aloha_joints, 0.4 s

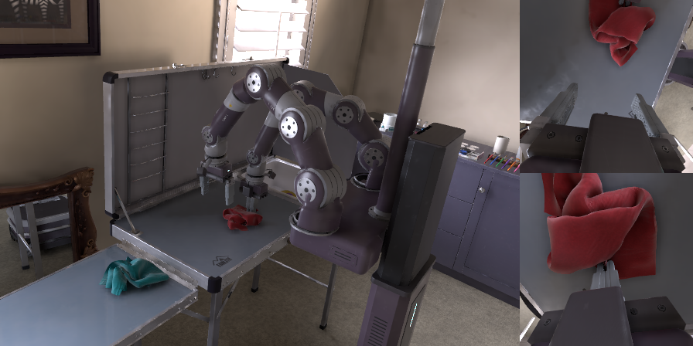R joints -12 46 24 89 0 21 -78, 457 -108 803, 0 0 -100, 100 0 0, 4. L joints -10 32 16 96 15 36 -92, 468 87 929, -1 -15 -99, -100 0 1, 94. Torso joints 713. Base. Camera -389 1166 1580, 51 -78 -37, -81 -58 11
[-0.166, 0.562, 0.280, 1.674, 0.257, 0.620, -1.613, 1.00, -0.203, 0.800, 0.424, 1.551, -0.005, 0.368, -1.362, 0.04, 0.713, 0.000, 0.000, 0.000]

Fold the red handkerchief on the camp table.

[-0.166, 0.561, 0.280, 1.675, 0.258, 0.619, -1.613, 1.00, -0.197, 0.738, 0.404, 1.577, -0.002, 0.425, -1.370, 0.06, 0.713, 0.000, 0.000, 0.000]
